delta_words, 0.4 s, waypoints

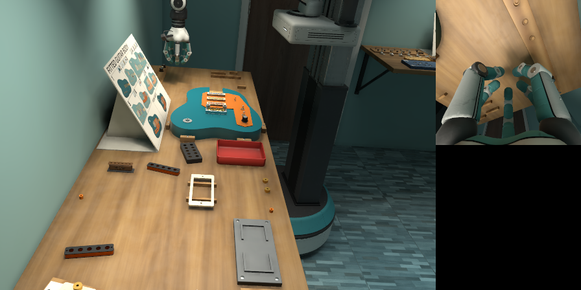R -148 493 1647, 0 100 -1, -6 1 100, 34, tips 0 -25 146, 24 -7 147, 14 20 146, -15 20 146, -23 -8 146. Base. Camera 600, 4 49 87, 100 -7 0

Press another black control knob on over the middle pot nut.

R left 72 down 17 away 122 cw 1 open 1t500500500i500500500m500501500r500500500l500500500 B500500500
